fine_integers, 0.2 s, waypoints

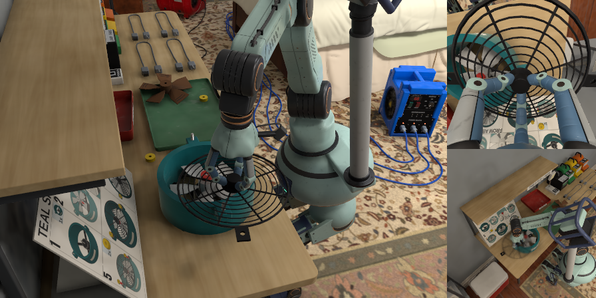R 330 366 183, 1 0 -100, 62 78 0, 25, tips 0 -22 145, 16 10 145, -17 10 144. Base. Camera 529 974 772, -22 -75 -62, -96 27 1
33044,36593,18322,10272,29590,-17,2465,0,-2195,14489,1623,990,14456,-1742,986,14432,0,0,0

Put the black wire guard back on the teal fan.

34488,30867,18103,8831,30054,-179,997,0,-85,13396,-1052,-586,12537,960,-567,12544,-14,15,0
